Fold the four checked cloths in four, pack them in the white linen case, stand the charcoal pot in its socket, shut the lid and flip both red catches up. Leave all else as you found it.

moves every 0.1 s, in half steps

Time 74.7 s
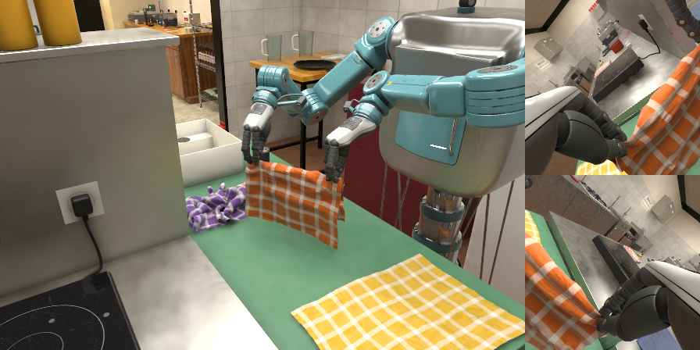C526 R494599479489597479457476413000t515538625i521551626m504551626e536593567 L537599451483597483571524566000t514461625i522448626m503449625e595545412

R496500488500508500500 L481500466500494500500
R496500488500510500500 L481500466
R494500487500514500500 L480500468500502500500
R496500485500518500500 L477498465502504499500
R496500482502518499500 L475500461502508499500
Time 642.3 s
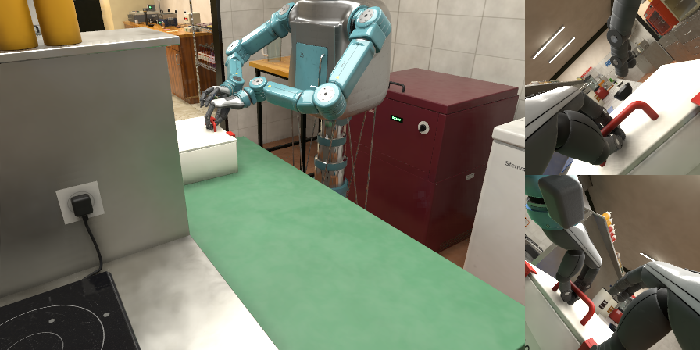C526 R448610619467564431472424442083t516498624i522596626m504596626e469576736 L451617594454586477577551538000t515450620i522444626m504449623e552590571

R497500500
Rt499500500
hold
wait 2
R497502500
R496502498
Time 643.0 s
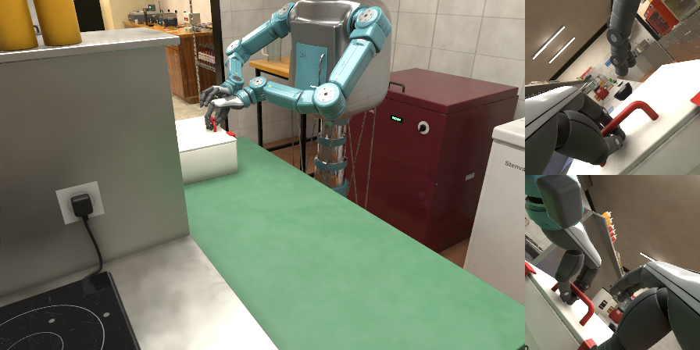C526 R448610619467564431472423442083t515498624i522596626m504596626e469576736 L451617594454586477577551538000t515450620i522444626m504449623e552590571

hold
hold
hold
hold
R496502498498500501500
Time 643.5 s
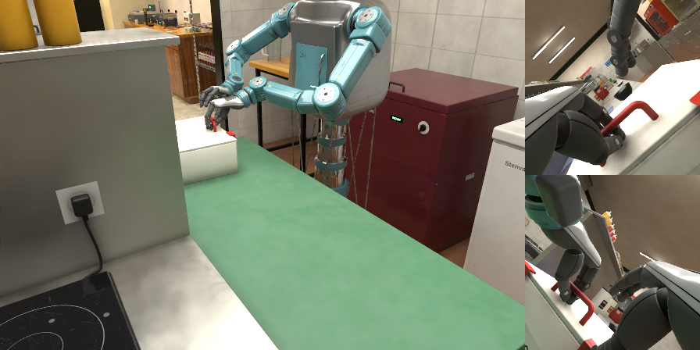C526 R448610619467564431472423442083t515498624i522596626m504596626e469576736 L451617594454586477577551538000t515450620i522444626m504449623e552590571

R495500497
R493498495
R493498495
R493500495501500502500
R492500493
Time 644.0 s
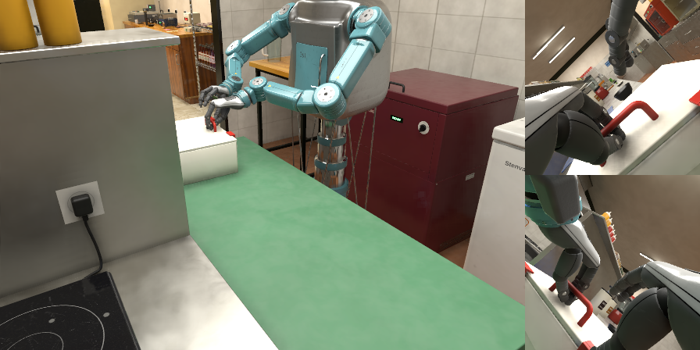C526 R447609618466564431472423442086t516495624i522596626m504596626e469576735 L451617594454586477577551538000t515450620i522444626m504449623e552590571

R491500495e492494493
R489500496t498504501 L504528502
R488500494
R487502493t497506501
R487502493t496508501
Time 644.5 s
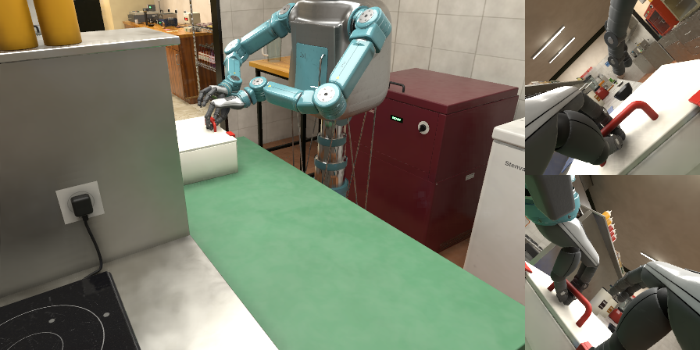C526 R446609618467565431472424442088t518492624i522596626m504596626e467575734 L451617594454586477577551538000t515450620i522444626m504449623e552590571

R485502491t495509501
R485502491t494510502 L504530502
R483502491t494512502
Rt493513502
Rt492515502
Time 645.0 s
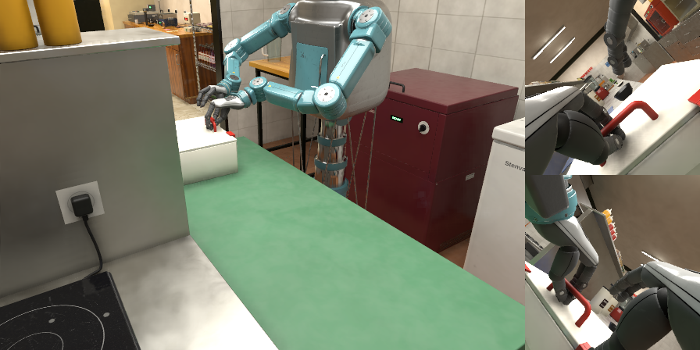C526 R446609617468566432471425441090t519491623i522596626m504596626e467575734 L451617594454586477577551538000t515450620i522444626m504449623e552590571

Rt491516502
Rt491517502
Rt490518502
Rt490519501
R483502491t489520501
R481500489t490519501
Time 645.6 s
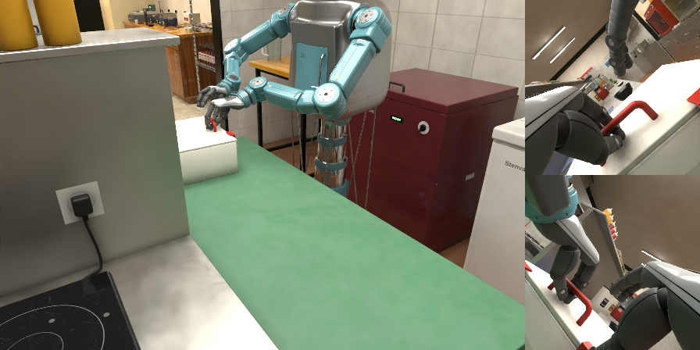C526 R446609617468566432471425441086t517495624i522596626m504596626e467575733 L451617594454586477577551538000t515450620i522444626m504448623e552590571

R480498488t490519501
R480496488t490519501
R481496489t490520501
R481496489
R480494488t490521501
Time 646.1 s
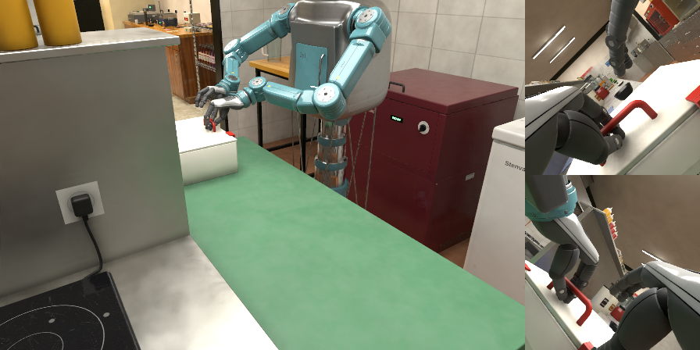C526 R445609617468566432471425441086t515495624i522596626m504596626e467575733 L451617594454586477577551538000t515450620i522443626m504448623e552590571

hold
Rt491522501
Rt491523501
hold
Rt492524501 L509530505
Rt492522502i500503500m500502500
R488494494t491517503i499505500m500508500 L509526505t501503501i499507498m500495502
R494494499t491513503i500509499m500510500 L508518507t500529507i500479503m499477506
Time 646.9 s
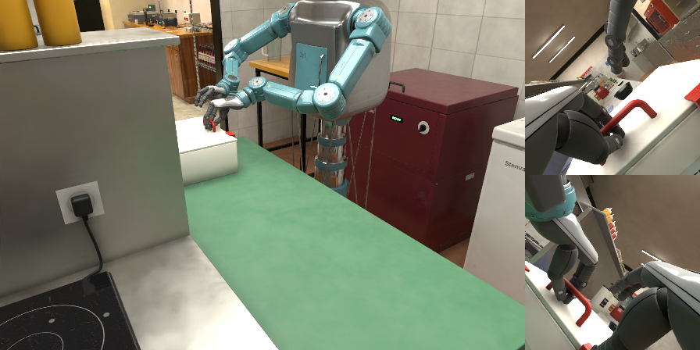C526 R444609616468566432471425441091t514494625i521600626m504601626e467575733 L451617594455586477577551538000t516449620i521439627m504445624e552590571

R498496501t491512502 L507512505502502496500t498551505i501461500m500457504
R504498505t492510501i500504499 L505504503503502498500t497561503i500465498m501455500
R505498506t494507501 L504504502t499567498i499472495
R506496508t496504500 L506512501t499568491m501485497
R507496509t498500500 L506516501t499566485
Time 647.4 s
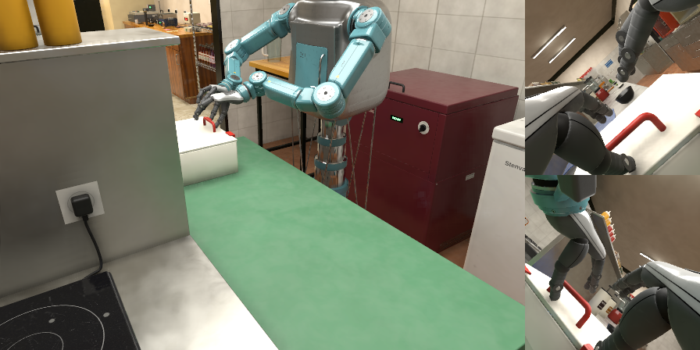C526 R447608618466564431472423442090t508501626i521606624m504606626e468575735 L451611594453586479577551538073t515483627i521394624m504395626e552589570

R511498511t500496499 L508522501t500562480
R511498511t505490498 L508526501t502557477
R510496513t506489498 L507516499t502530486
R515486522502502499500t505492498 L508470501t500489506
R518478532502506499500t503495499 L517452505500500500500t498481510e498484484
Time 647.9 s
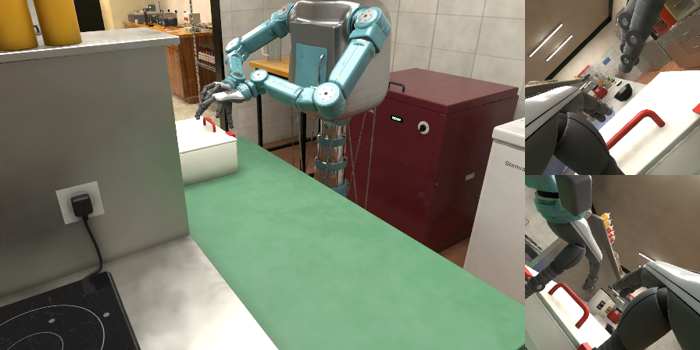C526 R450606623465565432471424442096t514489623i521606624m504606626e469574739 L453610595456587479578549538096t517527617i521394624m504393625e552589570

R514476537503508498500 L521450501500500500500t498482508
R510478535503508498500 L525454496498502501500t499490504
R508478532503510498500e499474524 L531460488498502504500
R505478532503510498500 L538460480497502505500
R502480532506510498500 L540464473497502505500
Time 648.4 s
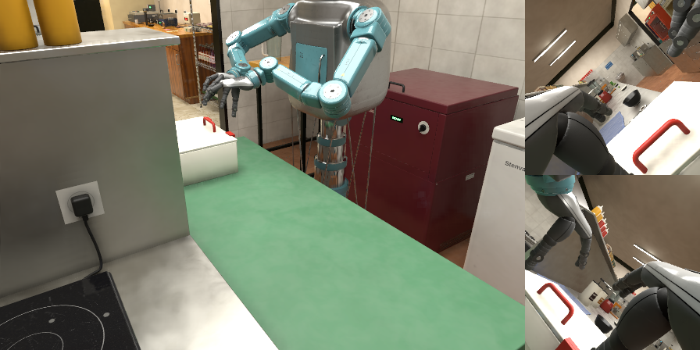C526 R452600632461567437465426443096t515488623i521606624m504606626e469567746 L461598592453585478577552536096t515513623i521394624m504393625e555586563

R499482531505512496500 L544468468497502505500
R498484530503512498500 L544472465498502504500
R496486531503510498500 L546478464499502506500e547484460
R495488532503510498500 L544484465498502504500
R495488532503510498500 L542490467498502504500
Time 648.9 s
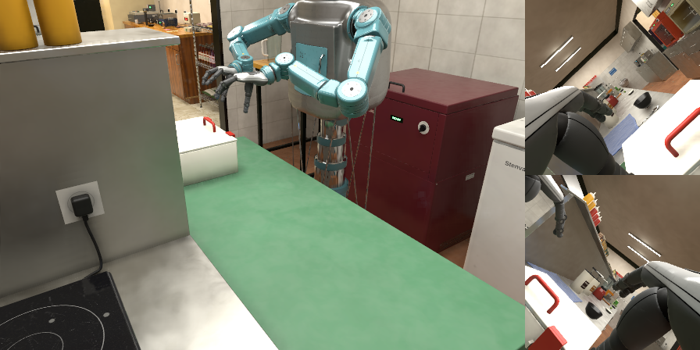C526 R451596641457570443457429444096t515488623i521606624m504606626e471563752 L473592583449583478576556533096t515513623i521394624m504393625e567583553

R493490533503510498500 L542492467498502504500
R490492533503510498500 L542492467498500504500
R492492532503510498500 L542494467498500504500
R490492533503510498500 L543496464498500504500
R490494536503510498500 L543496461498500504500e562472472
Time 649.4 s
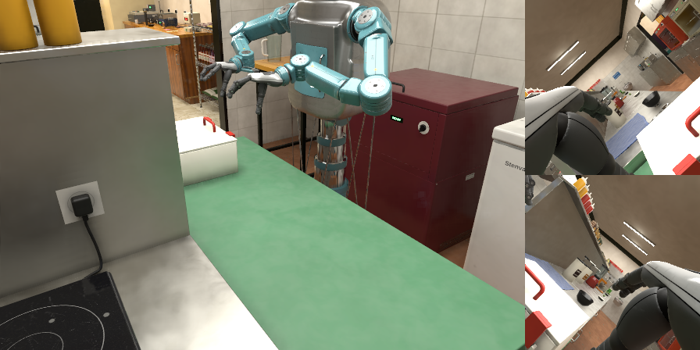C526 R448593650454573449451432446096t515488623i521606624m504606626e473558758 L484590574445580477574560532096t515513623i521394624m504393625e583580546

R489494534503510498500 L544496463
R489494534503510498500 L544496463498502504500
R486496534503510498500 L545498460
R484498535503510498500 L545500457498500504500
R484498535503510498500 L543500458
